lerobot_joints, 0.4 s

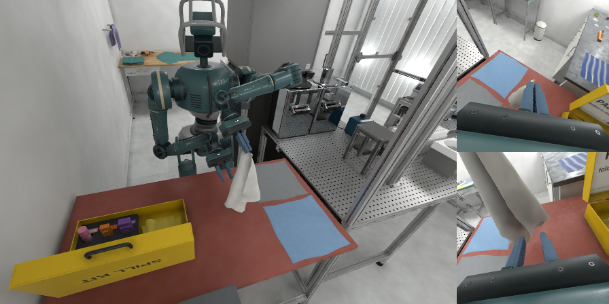R joints 6 7 -53 122 -31 -75 47, 422 6 179, 86 15 -49, 13 -99 -7, 30. L joints 115 15 -104 109 65 -96 114, 502 55 383, 71 28 -64, 38 -93 1, 3. Torso joints 479. Base. Camera 1078 -215 843, -76 26 -60, 30 95 4
{"right_j1.pos": 6.4, "right_j2.pos": 7.1, "right_j3.pos": -52.7, "right_j4.pos": 122.1, "right_j5.pos": -31.5, "right_j6.pos": -74.7, "right_j7.pos": 46.6, "right_grip.pos": 27, "left_j1.pos": 115.2, "left_j2.pos": 14.6, "left_j3.pos": -103.6, "left_j4.pos": 108.6, "left_j5.pos": 65.0, "left_j6.pos": -96.3, "left_j7.pos": 114.1, "left_grip.pos": 2, "t1.pos": 479.2, "forward.pos": 0.0, "left.pos": 0.0, "turn_left.pos": 0.0}

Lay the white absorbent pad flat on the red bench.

{"right_j1.pos": 7.1, "right_j2.pos": 6.5, "right_j3.pos": -52.8, "right_j4.pos": 120.7, "right_j5.pos": -31.5, "right_j6.pos": -74.3, "right_j7.pos": 47.0, "right_grip.pos": 27, "left_j1.pos": 115.2, "left_j2.pos": 14.4, "left_j3.pos": -103.6, "left_j4.pos": 108.3, "left_j5.pos": 65.0, "left_j6.pos": -96.2, "left_j7.pos": 113.9, "left_grip.pos": 5, "t1.pos": 479.2, "forward.pos": 0.0, "left.pos": 0.0, "turn_left.pos": 0.0}
